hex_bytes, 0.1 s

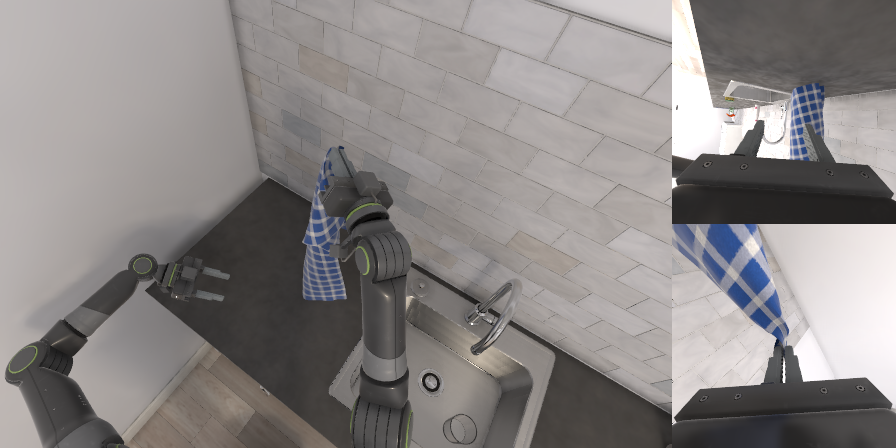R 28 443 444, -32 -1 95, -86 -42 -30, 4. L -273 935 404, 92 39 -7, 7 0 100, 55. Camera 1267, 5 83 56, 100 -6 0

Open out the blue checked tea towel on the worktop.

7A68427E37D37F28E0F308007E082D7C57C27EA760
